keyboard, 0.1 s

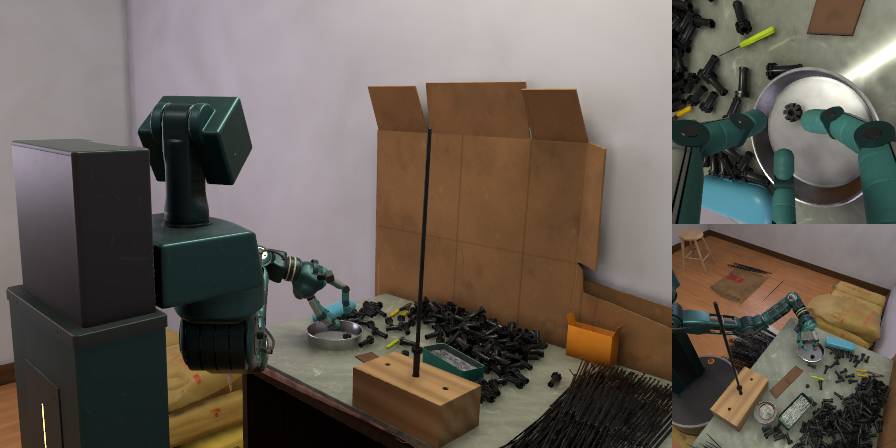R 11 516 1477, 59 80 12, -78 60 -16, 34, tips 0 -25 152, 22 13 152, -22 13 152. Camera 1303, 0 19 98, 100 -2 0

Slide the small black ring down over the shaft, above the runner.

> d2 f4 l1
